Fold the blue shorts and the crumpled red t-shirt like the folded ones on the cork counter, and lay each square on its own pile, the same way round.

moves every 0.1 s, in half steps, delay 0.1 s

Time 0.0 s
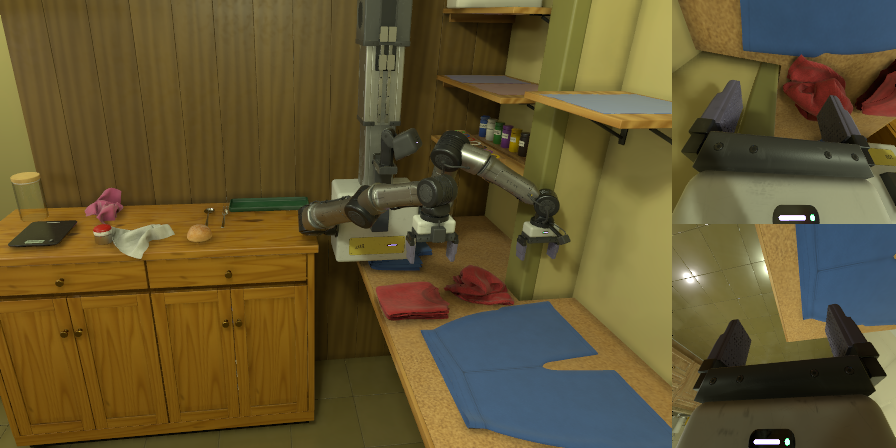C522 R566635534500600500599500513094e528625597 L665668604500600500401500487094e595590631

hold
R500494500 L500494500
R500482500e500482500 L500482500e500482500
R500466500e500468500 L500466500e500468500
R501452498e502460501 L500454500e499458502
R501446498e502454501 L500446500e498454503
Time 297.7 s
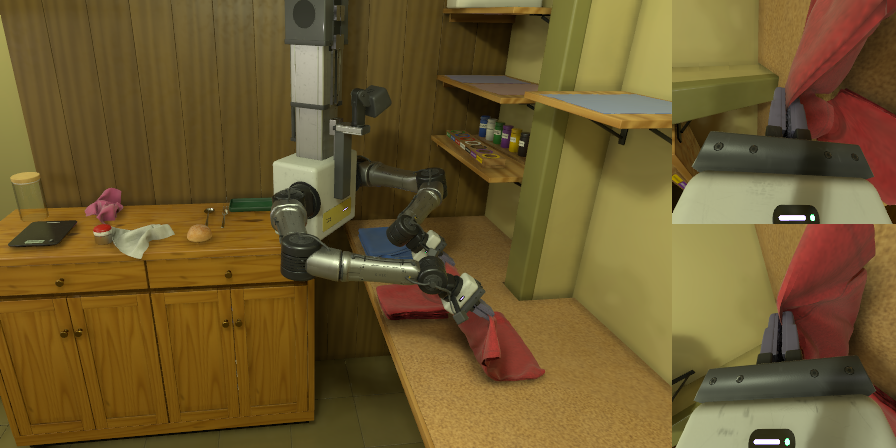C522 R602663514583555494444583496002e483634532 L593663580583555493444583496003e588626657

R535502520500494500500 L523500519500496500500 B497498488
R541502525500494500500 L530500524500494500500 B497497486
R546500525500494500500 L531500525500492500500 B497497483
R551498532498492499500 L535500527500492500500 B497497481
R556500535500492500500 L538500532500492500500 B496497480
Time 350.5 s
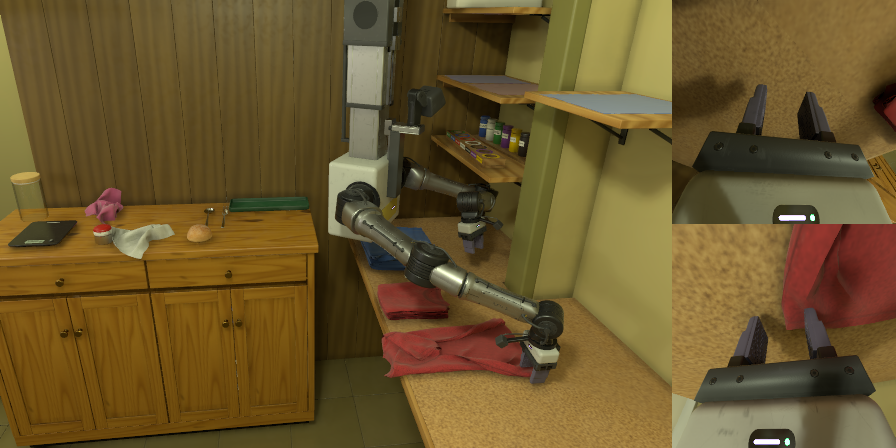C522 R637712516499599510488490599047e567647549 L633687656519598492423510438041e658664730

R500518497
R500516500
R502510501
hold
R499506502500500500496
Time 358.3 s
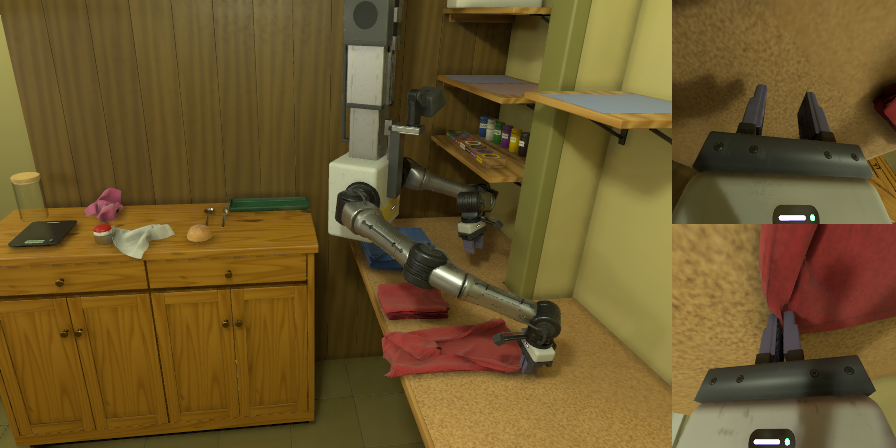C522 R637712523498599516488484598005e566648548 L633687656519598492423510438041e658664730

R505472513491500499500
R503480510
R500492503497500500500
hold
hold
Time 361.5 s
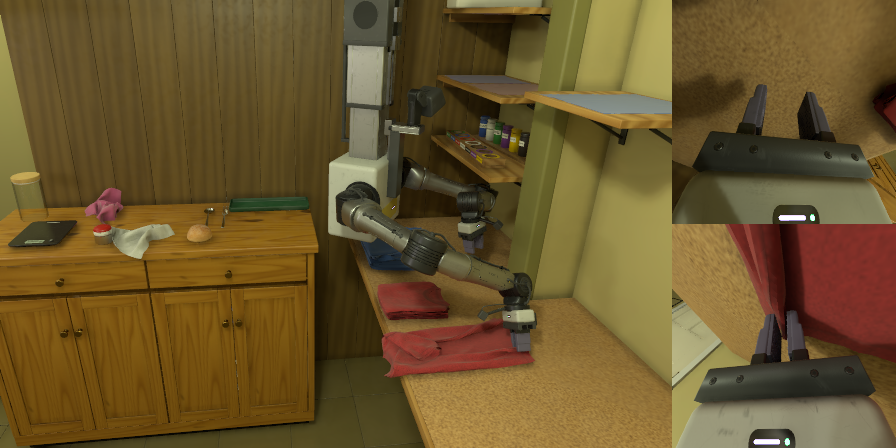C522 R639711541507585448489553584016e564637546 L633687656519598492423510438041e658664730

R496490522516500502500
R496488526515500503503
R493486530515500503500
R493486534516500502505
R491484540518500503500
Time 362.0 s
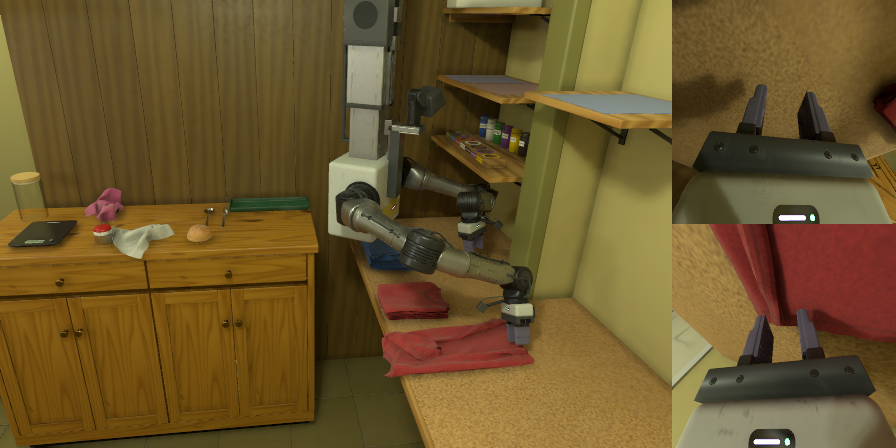C522 R638708547505591459488541590032e562635546 L633687656519598492423510438041e658664730

R492484546519500501505
R490484555520500502500e494486498
R488484561520500502504
R486482564520500502500
R486482564520500502505
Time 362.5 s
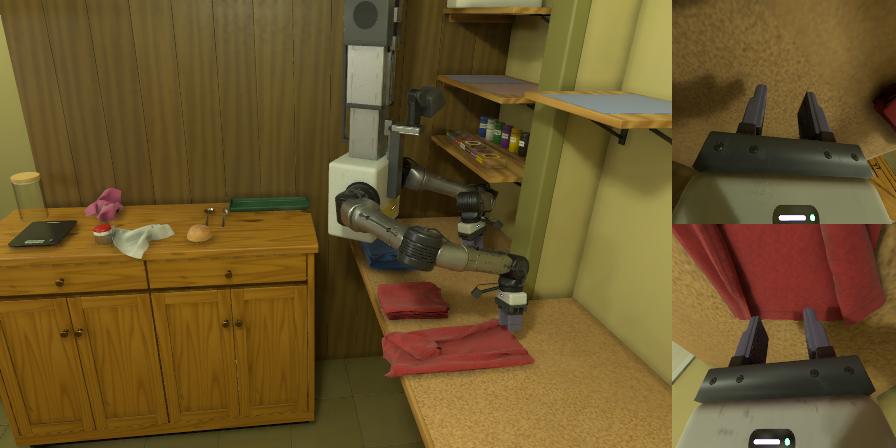C522 R635703560504597476488525596046e561633545 L633687656519598492423510438041e658664730

R486484561520500502500
R488486555520500502505
R492490546521500505500
R494492535519500504500
R496496519512500501500
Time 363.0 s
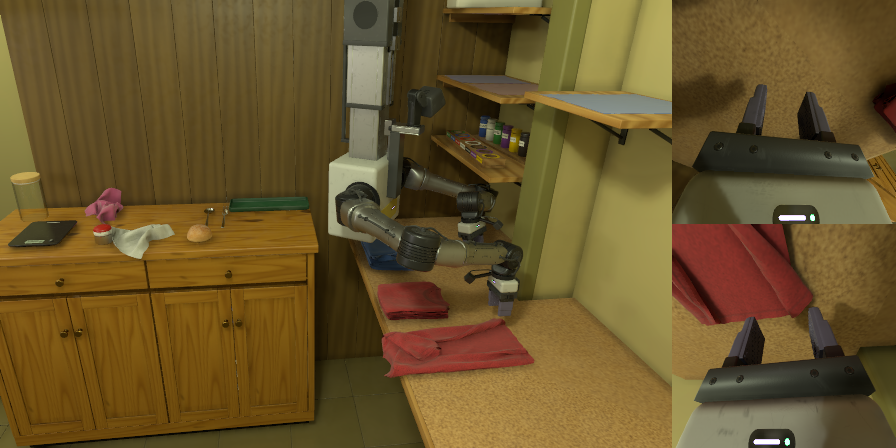C522 R632699576501600494487506599056e560633544 L632687656519598492423510438041e658664730

hold
hold
R500500500
R500502503500500500495
R500512510496500499500
R499524519491500499491
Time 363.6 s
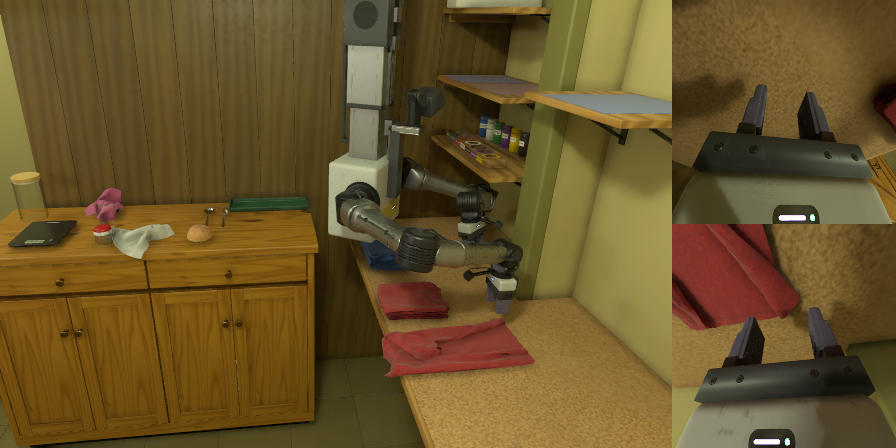C522 R631699579500600500487500599056e559634544 L633687656519598492423510438041e658664730

R497534528488500499500
R496538529488500499491e523504512
R497536525488500499500
R498532516491500499500
R500528510494500498500
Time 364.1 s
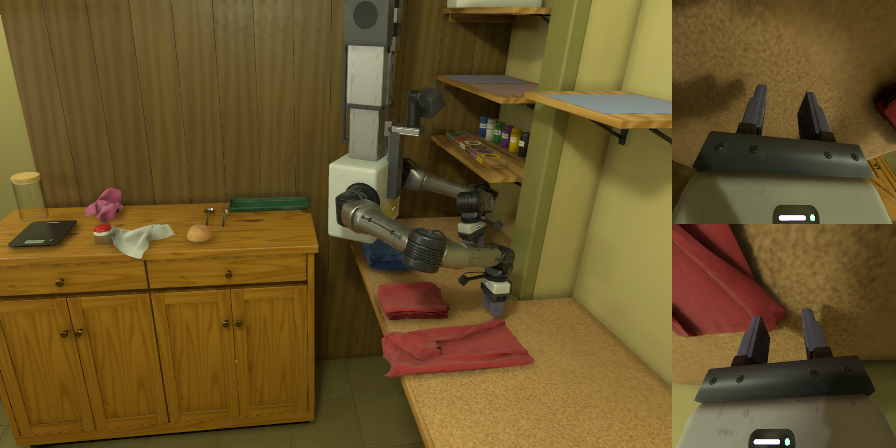C522 R630707585501599490487510599042e565636547 L633688656519598492423510438041e658665730

R499526504
R500522500
R501518498
R500514500
R499510502
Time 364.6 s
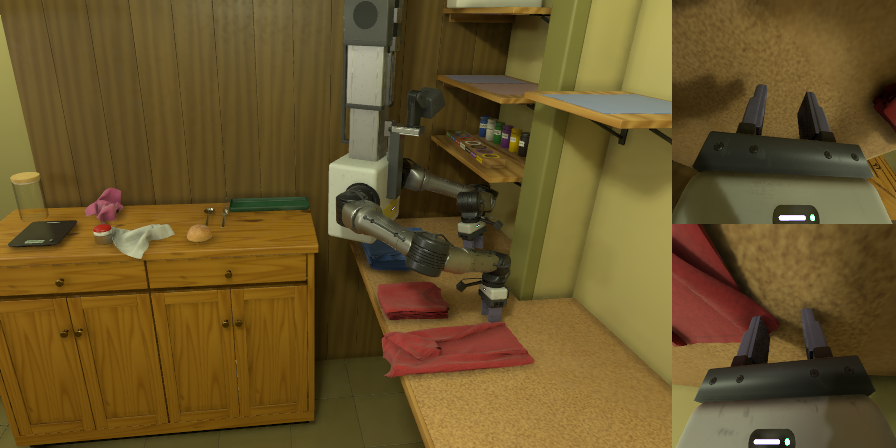C522 R631714586502599487488513598042e567639548 L632687656519598492423510438041e658664730

hold
R498506499500500500495
R500506497497500500500
R499506494497500500490
R500506493496500499500
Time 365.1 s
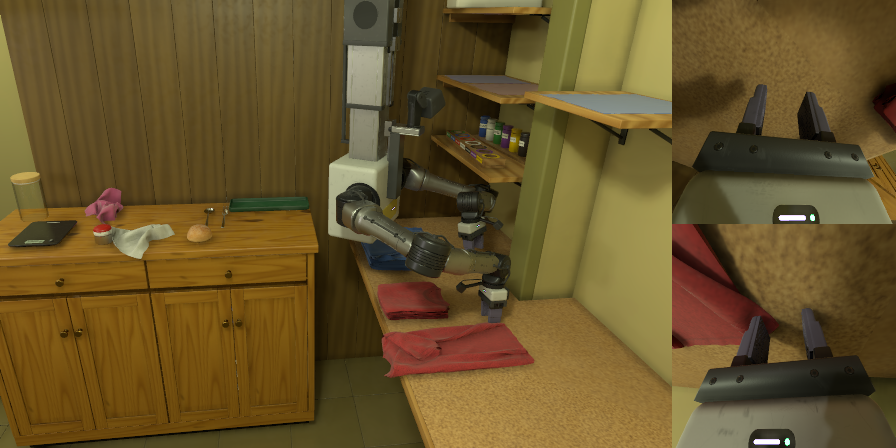C522 R631714586502599487487513598042e567640548 L633687656519598492423510438041e658664730

R500506490494500498485
R501506488491500499500
R501506486491500499479
R502508484491500499500
R500506483491500499481
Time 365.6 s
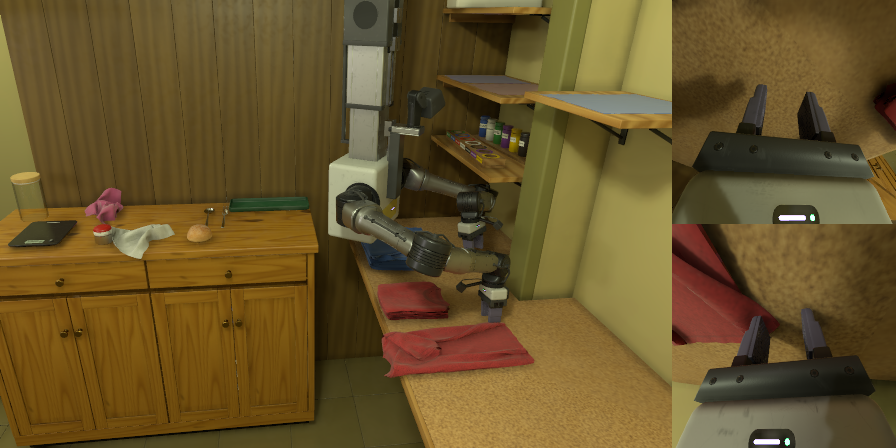C522 R631714586502599484487516598036e568639548 L633687656519598492423510438041e658664730

R501506486
R499504487496500499490
R501502486
R501500486
R501500491498500499495
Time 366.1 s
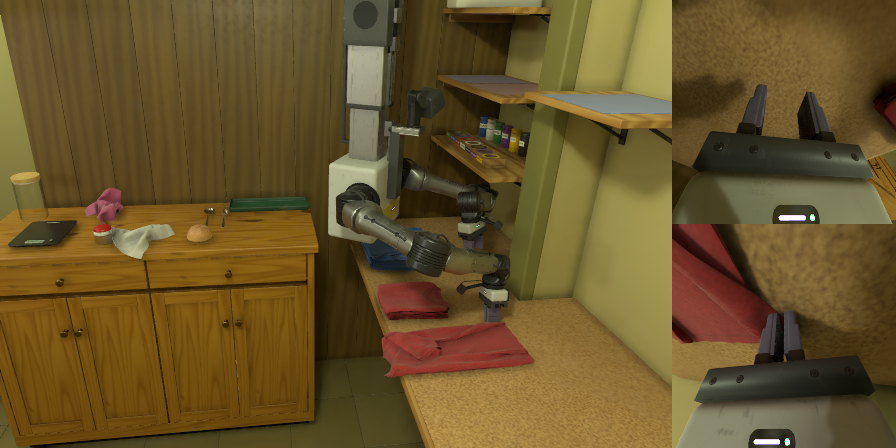C522 R631715583503598480487520597006e568639548 L633687656519598492423510438041e658664730

hold
R500500500
hold
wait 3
R500498500
R502492497504500501500
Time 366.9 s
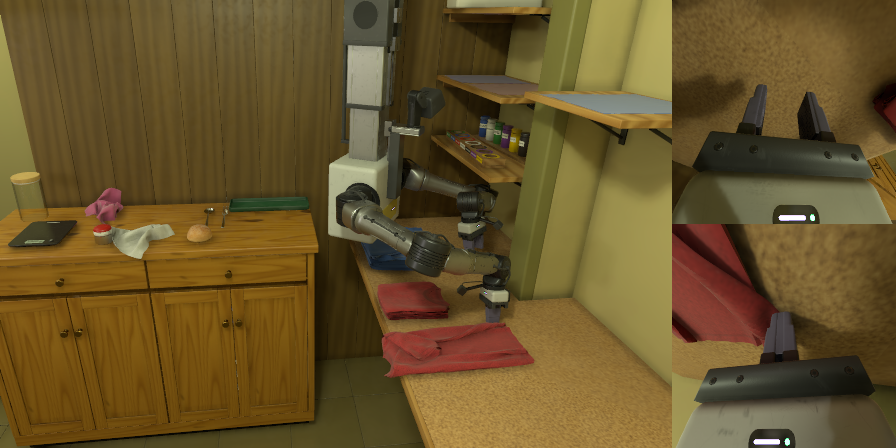C522 R631715582503598480487521597000e567639548 L633687656519598492423510438041e658664730

R503482492507500500500
R505472486509500501500
R505466486509500501500
R507466487509500501500e487480493
R504474491509500501500
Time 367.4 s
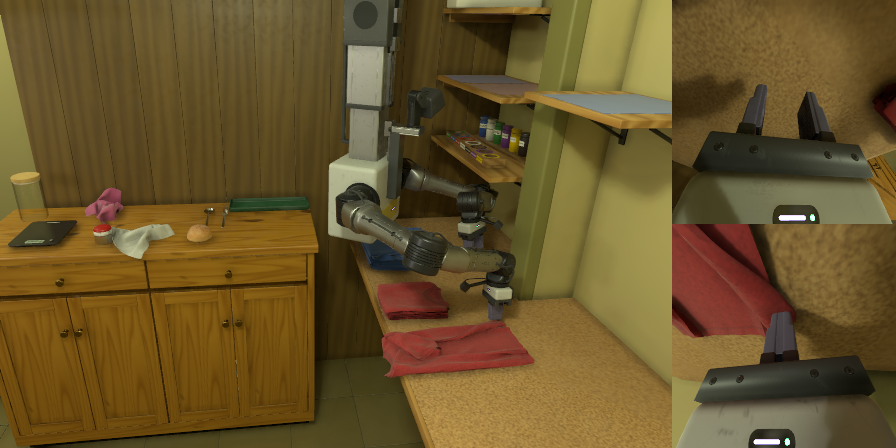C522 R632709579502599486487515598000e564637547 L633687656519598492423510438041e658664730

R503486495
hold
hold
R500500500
R500500500500500500512
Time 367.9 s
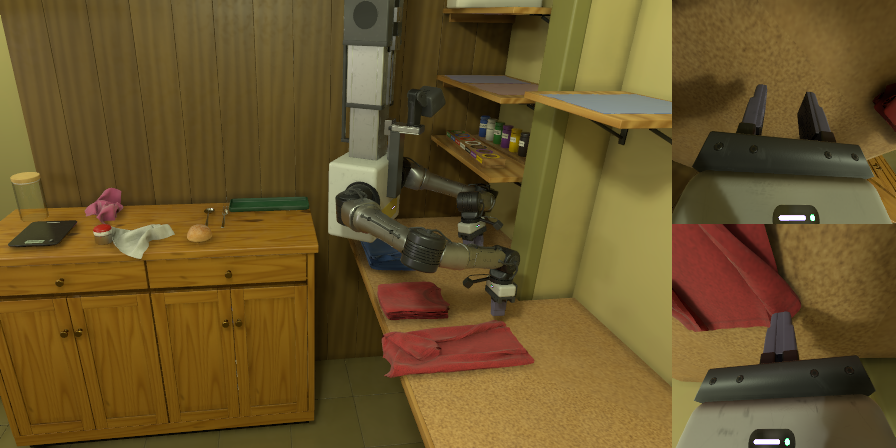C522 R633705578502599489487511599000e563635546 L633687656519598492423510438041e658664730

R498502503
R495506506500498500524
R493506510500496500500
R493506513500494500526
R493508513500494500500
R493510513500496500520
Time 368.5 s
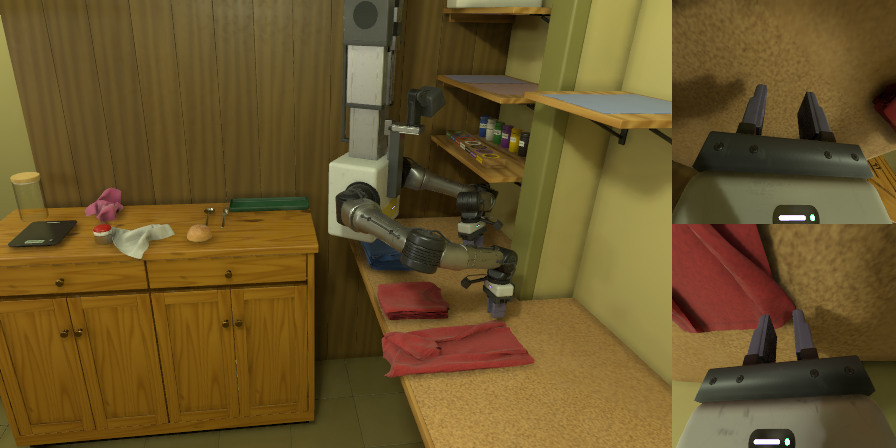C522 R631707580502599490484511598028e563636546 L633687656519598492423510438041e658664730

R496510509498496499500
R498512506498496499500
R498514503500496500500
R499518502
R500522500
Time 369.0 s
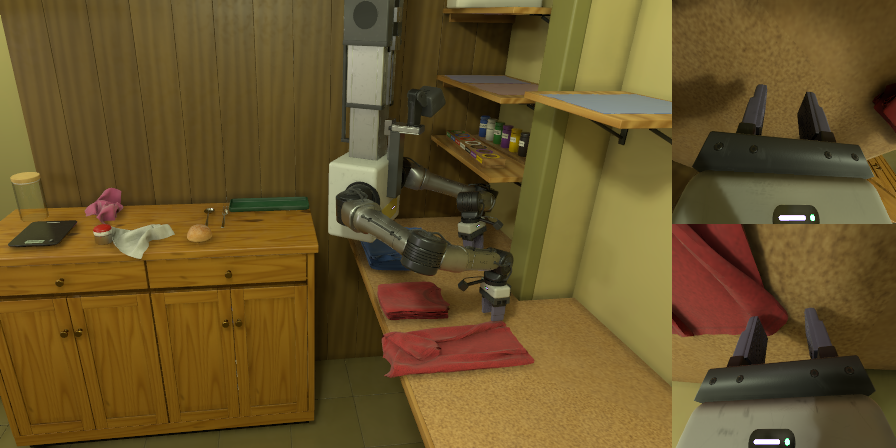C522 R630710582503599489480511597048e564637546 L633687656519598492423510438041e658664730

R500524500
R500520500
R501514498
R500508500
R500508500500500500495
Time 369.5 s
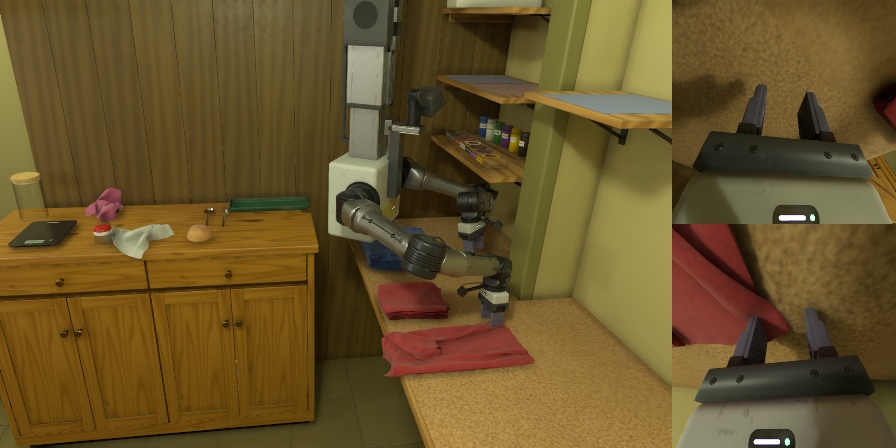C522 R630715582502599489480511597048e564640547 L632687656519598492423510438041e658664730

R501508498497500500500
R502508494496500499490
R503508492
R503508490494502498486
R502506487
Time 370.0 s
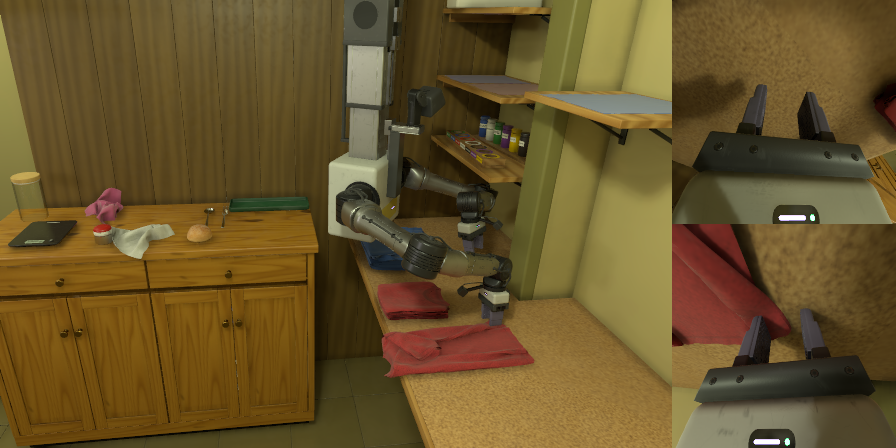C522 R630715582502599489480512597035e565640547 L632688656519598492423510438041e658664730

R501506486494502498494
R502506484491500499500
R502506487491500499494
R502508484490500497500
R501506486490500497493
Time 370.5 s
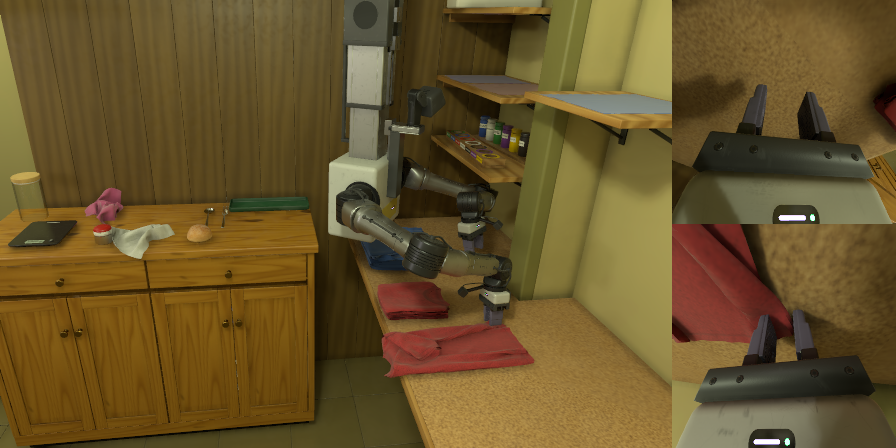C522 R631715581503599484480516597024e565639547 L632687656519598492423510438041e658664730

R502506484
R501506486496502499491
R500504483
R501502486498500499500e498494499
R500502490498500499495
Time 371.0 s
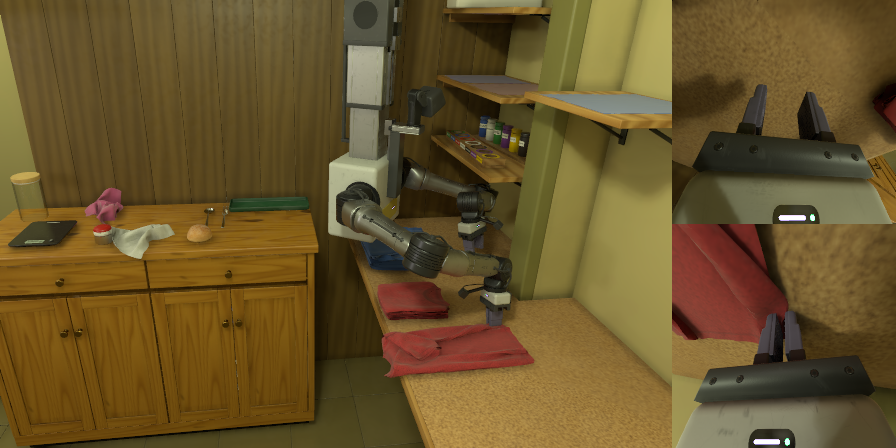C522 R631715578504598480481520596007e565639547 L633687656519598492423510438041e658664730

hold
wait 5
R500502497
R501494496504500501500
R503486492509500501500
R504474488509500501500
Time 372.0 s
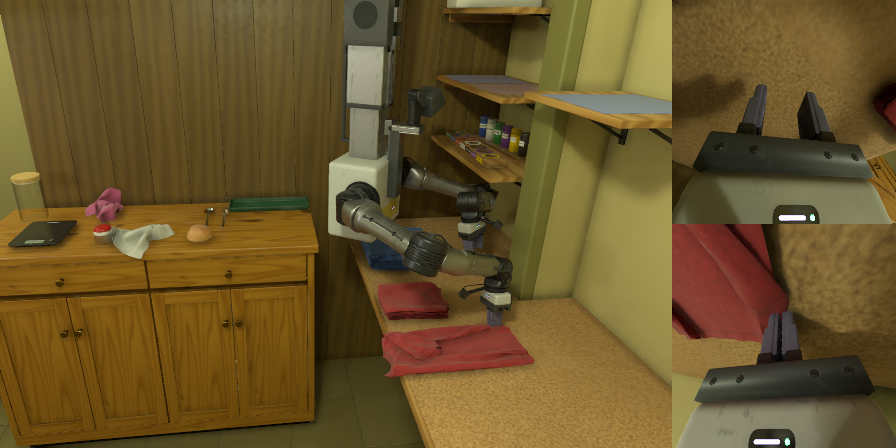C522 R631714577504598481481520596002e565638547 L633687656519598492423510438041e658664730

R507466487509500501500
R507468487509500501500
R504474491509500501500
R503486495
R501496498502500501500
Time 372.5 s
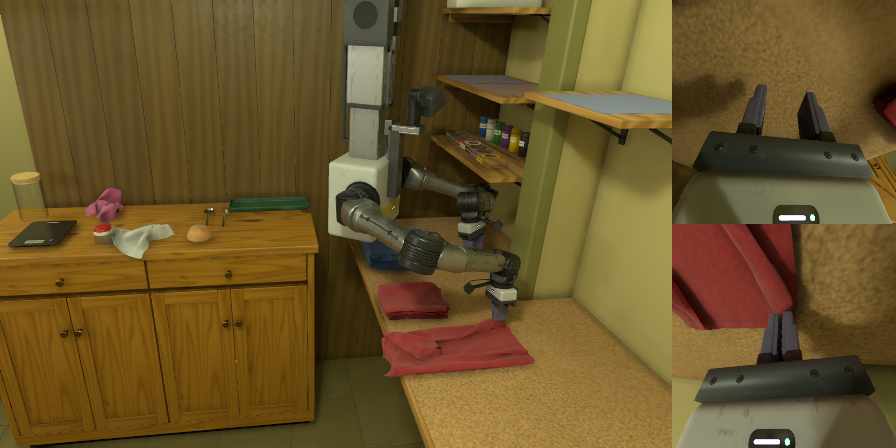C522 R633707574503599489481511597002e562636545 L633687656519598492423510438041e658664730

hold
hold
R501498496512502501500
R503498490522504504500
R506496482528504505500
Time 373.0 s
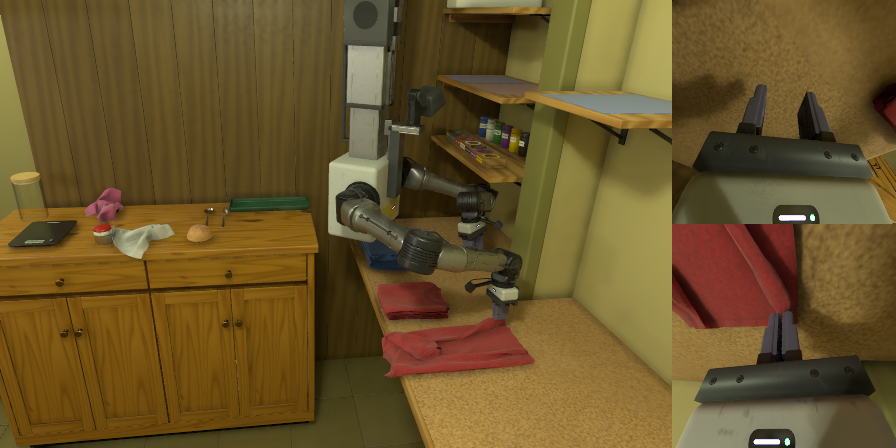C522 R633706574502600493481507598002e561636545 L633687656519598492423510438041e658664730

R507494480529504504500
R507494480528504503500
R505498479526504504500
R505502479524504505500
R505508479524504505500
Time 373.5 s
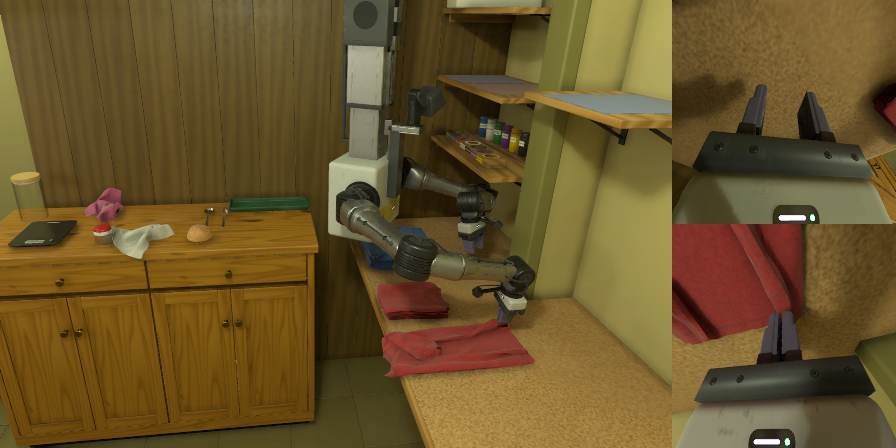C522 R634705569498598519485481597002e558640543 L632687656519598492423510438041e658664730

R505514479522504504500e508516503
R505520479522504504500
R506520482522504504500
R504520484524504505500
R504518488522502504500
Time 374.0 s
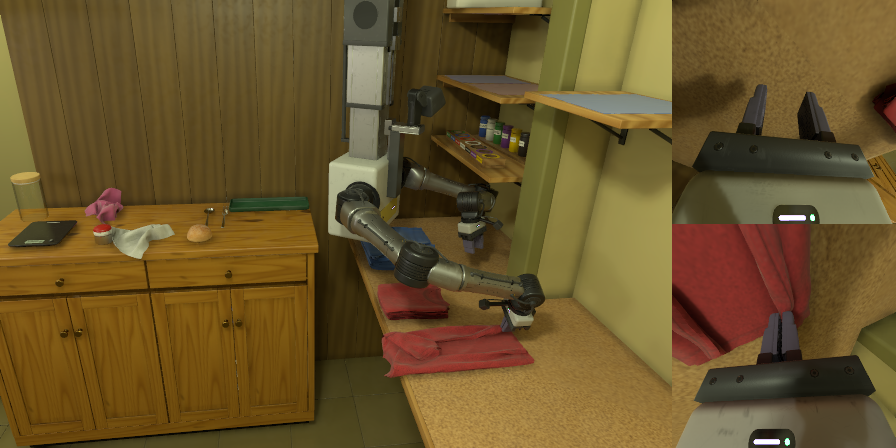C522 R636708563495592540490460591002e559646544 L633687656519598492423510438041e658664730

R501514491520502502500
R501508496513502502500
hold
hold
hold
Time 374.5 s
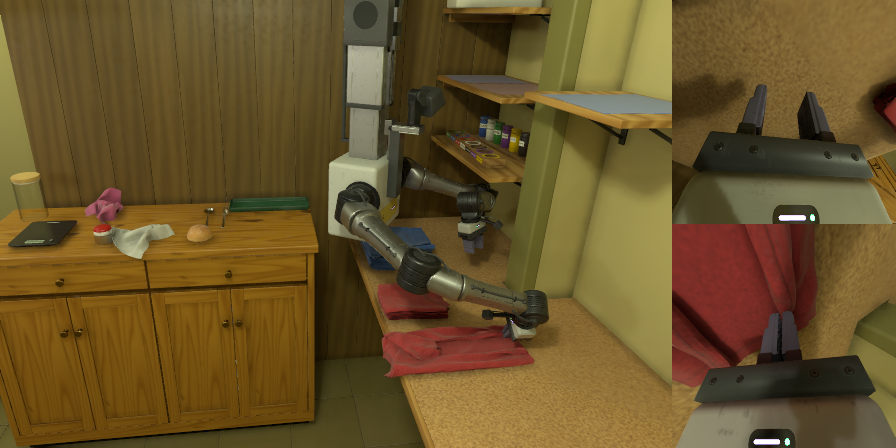C522 R636711561493585553493447584002e561651546 L633687656519598492423510438041e658664730

R500498497500500500510
R500498497500500500512
L497500498500502503500e501492498
R502500497500500500520 L492500494502506504500e503486495
R502498494 L487502491502508504500e504482488
R500498493500500500522 L482502484502506504500e504480481
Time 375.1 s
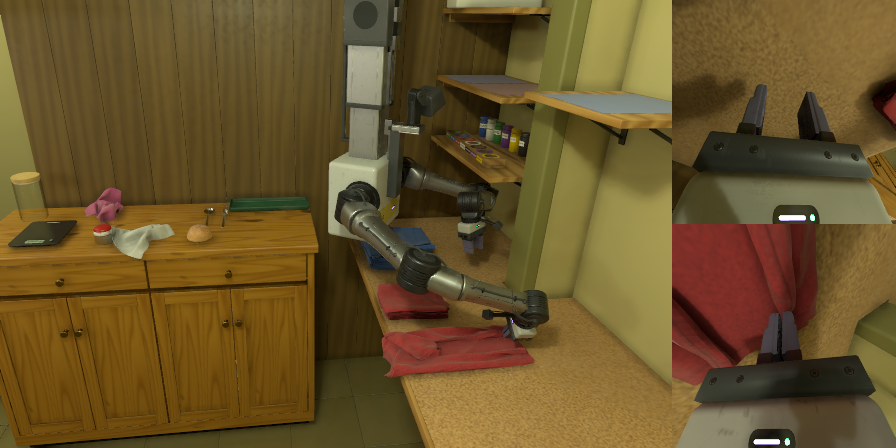C522 R637711560493585552492447585002e562650546 L632687655518598492421509439041e658662730

R501496488494500498500 L475502480502506504500e505476476
R503494482487498498516 L472502477501506506503e502470470
R504492474485496497500 L469504475501508506500e502466467
R507490470485496497500 L467502471502508504500e501468461
R505488472485498497500 L465502467502506504500e495482455
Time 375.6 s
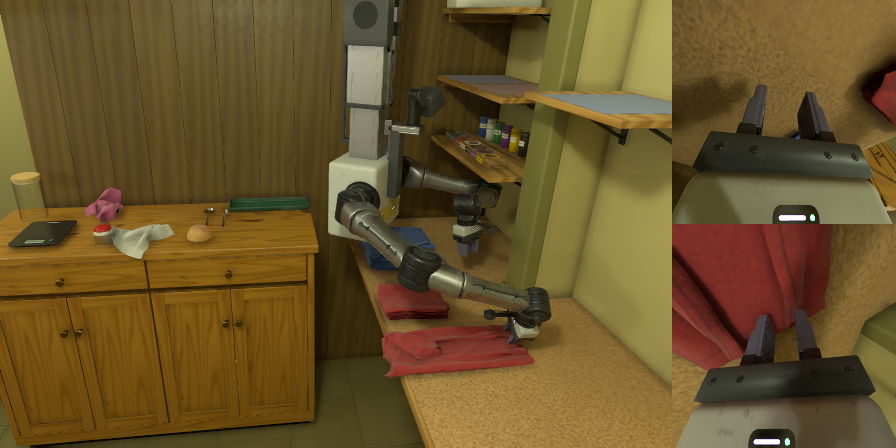C522 R637710556494589546490454588027e562648546 L625688650513599493417507445043e659655723

R504486478485496497505 L464504464501506506500e491498454
R503484485486486495500 L464504464501506506500
R507484493487474491503 L467504464501506506500
R512482494488470489500 L470504463502508504500
R513480495488468489503 L472504463502508504503
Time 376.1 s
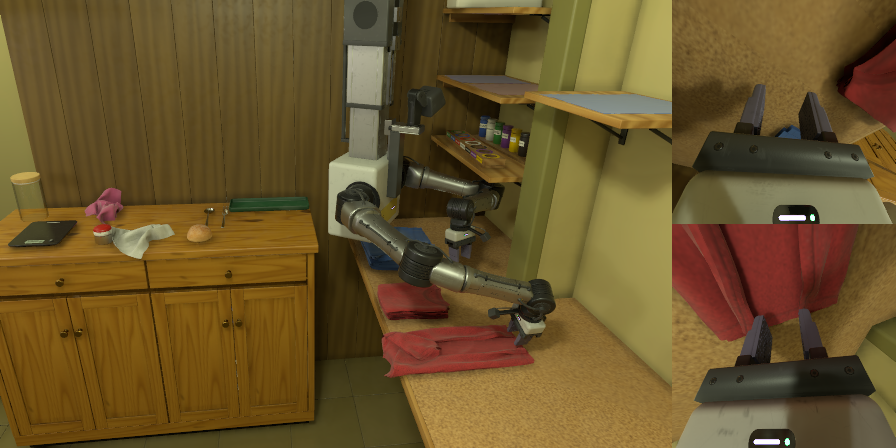C522 R639706551495594533478466592035e562645546 L616689640508599494414504450044e657654710

R513480495489468492500 L477504464501506506500
R515480496489470492500e511484505 L481504464501506506500
R518482498490470490500e515480506 L487504466502508504500
R518482498488468489505 L495504467502506504500
R517486497488468489500 L502504467500504503500
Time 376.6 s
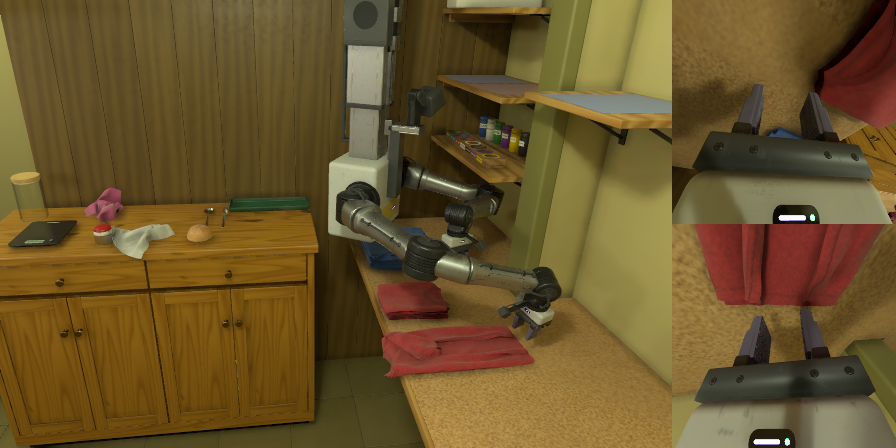C522 R643701550495597522449479584038e565641547 L610690630504600495410501456047e653655700

R516490499490472490500 L505504469
R510496500494482495500 L504502481500502500500
hold
hold
hold
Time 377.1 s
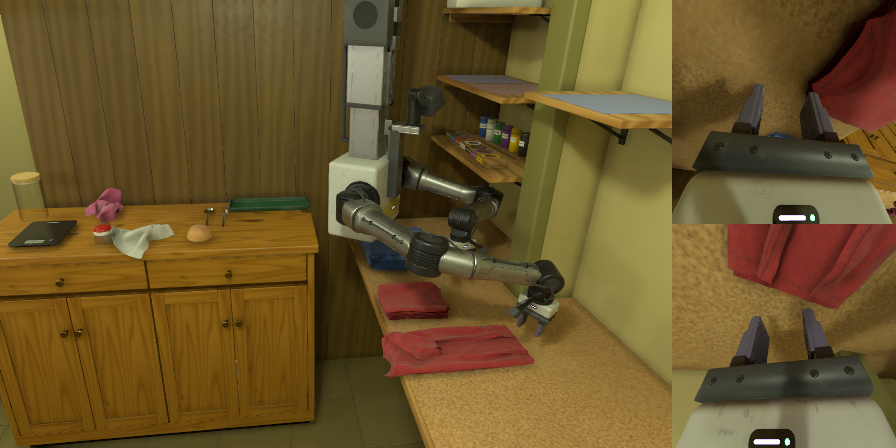C522 R646698550498599514432488573043e567639548 L611691624502600496409500458047e651655695

hold
hold
R504498501498486499500 L506502485500502500500
R510498503498472499500 L512504467
R515496503498466499500 L516504457502502501500
R515496503496466499503 L520506458502502501500
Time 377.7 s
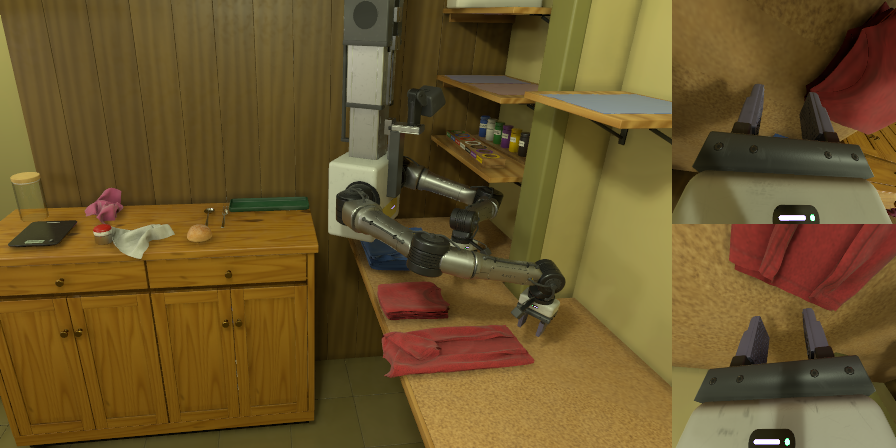C522 R647698550497599513425489566043e568639549 L612692621502600496409500459047e650655693

R513498507496466499500 L520506458502504501500
R513498507498466499500 L523506458
R513498507498466499500 L524504456500502500500
R514496508496466499500e516492512 L524504456500502500500
R513498509496466499500e516492512 L526506457500504500500
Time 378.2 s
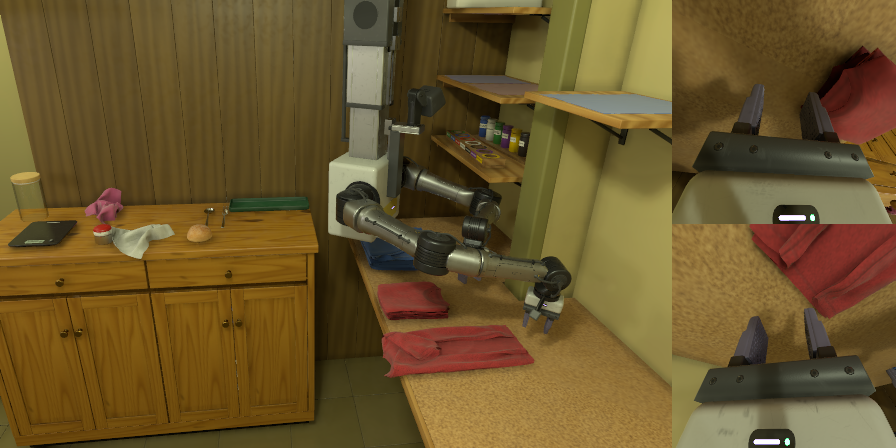C522 R651698551494599509408491539046e573640552 L618693609501600498408500461047e646654686

R513498507497466500500e516494512 L525506459500504500503
R510500507497466500500 L524506460
R511498508498466499503 L522504462500502500500
R511498508497466498500 L523502465503502500500
R510498507497466498500 L521504468503502500500
